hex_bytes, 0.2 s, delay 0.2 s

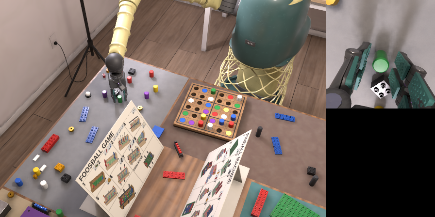R -231 1332 1238, 0 100 -1, -99 0 -16, 42. Base. Camera 1373, 0 76 65, 100 1 0

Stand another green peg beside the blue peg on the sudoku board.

7FF805801800800800D95800800800
